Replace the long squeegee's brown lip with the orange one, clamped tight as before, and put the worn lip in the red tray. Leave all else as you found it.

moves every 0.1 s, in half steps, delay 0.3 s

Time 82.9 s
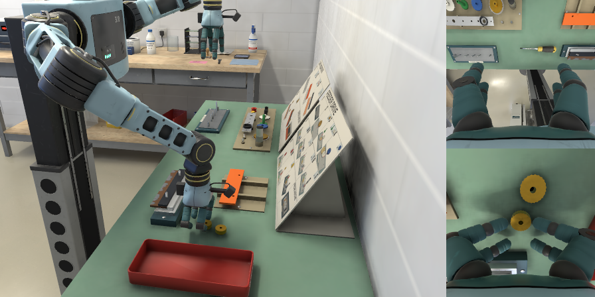C524 R487640447500600500482500402031t519476609i519524610m481523608r481477609e433539418 L493554570500600500482500402111t519566631i519434631m481434631r481566631e465514640

R457438571500594500500e492480495
R447464590500620500500e506488502
R440486600500632502500
R438496604500638502500
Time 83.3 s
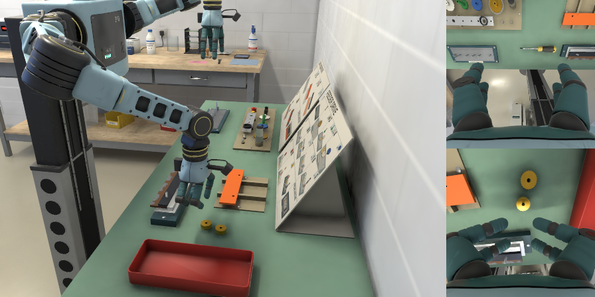C524 R485625451500600500467500406031t519476609i519524610m481523609r481477609e428533415 L493554570500600500482500402111t519566631i519434631m481434631r481566631e465514640

R440502600500636502500
R443510594502630500500
R454526575502602500500e534528523
R471546546502564500500e530528522
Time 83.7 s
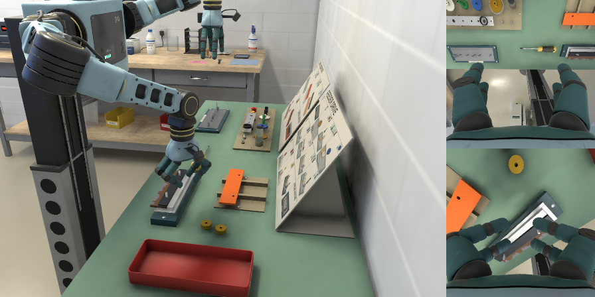C524 R475621466500600499412500452031t519477609i519524610m481523609r481477609e429532415 L493554570500600500482500402111t519566631i519434631m481434631r481566631e465514640

R484548521
R494532506
hold
R498502500
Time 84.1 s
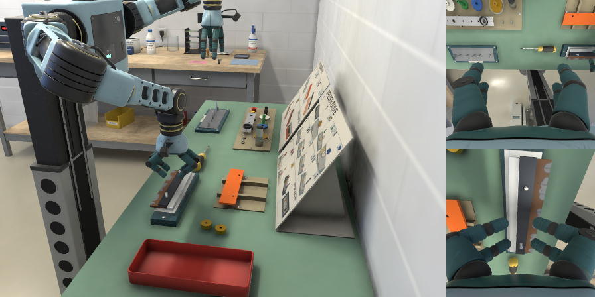C524 R467624480500600499401500514031t519477609i519524610m481523609r481477609e435537419 L493554570500600500482500402111t519566631i519434631m481434631r481566631e465514640

hold
hold
R498508500
R498518500
